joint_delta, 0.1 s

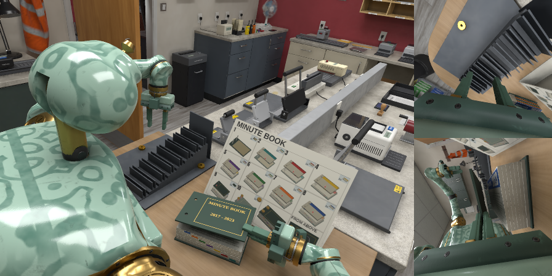R joints 79 35 -108 72 -24 86 -56, 442 -65 100, -38 92 -8, 3 -7 -100, 4. L joints 126 71 -118 97 -114 114 27, 431 429 200, -7 -5 -100, 65 -76 -1, 46. Torso joints 369. Base. Camera -22 -406 715, 55 66 -51, 79 -60 8

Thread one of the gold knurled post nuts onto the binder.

R496499501498500501496496 L469533505451466464615500 B500500500
